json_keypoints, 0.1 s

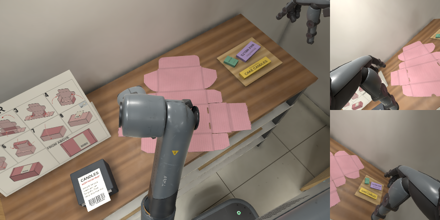R 501 -341 336, 0 0 -100, 100 0 0, 86, tips 17 -13 122, 29 106 124, 6 73 118, -16 81 121. L 458 166 306, 0 0 -100, -100 0 0, 71, tips 17 13 122, 29 -105 124, 6 -44 75, -13 -40 67. Base. Camera 158 201 858, 46 -15 -88, -43 -90 -7
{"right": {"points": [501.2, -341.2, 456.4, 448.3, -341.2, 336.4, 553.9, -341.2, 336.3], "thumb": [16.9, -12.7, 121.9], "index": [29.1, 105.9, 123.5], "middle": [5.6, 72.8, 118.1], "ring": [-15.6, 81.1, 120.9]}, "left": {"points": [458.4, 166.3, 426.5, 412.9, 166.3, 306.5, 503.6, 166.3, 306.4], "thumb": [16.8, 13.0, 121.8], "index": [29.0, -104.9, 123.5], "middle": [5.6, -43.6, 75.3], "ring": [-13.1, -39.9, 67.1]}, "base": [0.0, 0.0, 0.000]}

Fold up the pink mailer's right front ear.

{"right": {"points": [501.1, -341.1, 456.4, 455.6, -341.1, 336.4, 546.5, -341.1, 336.4], "index": [29.1, 105.0, 123.5], "middle": [5.6, 43.8, 76.1], "ring": [-13.1, 39.8, 72.4]}, "left": {"points": [458.3, 166.4, 426.5, 412.6, 166.4, 306.5, 503.8, 166.4, 306.5], "thumb": [16.9, 12.7, 122.0], "index": [29.1, -105.0, 123.5], "middle": [5.6, -43.5, 75.2], "ring": [-13.5, -39.8, 67.6]}}
